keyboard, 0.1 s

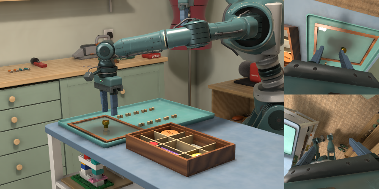R 201 173 2163, 0 100 0, 23 0 97, 110. L -125 406 1448, 0 100 0, -58 0 82, 50. Base. Camera 495, -1 24 97, 100 3 0

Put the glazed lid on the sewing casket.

L> a5 f1 w16 q1
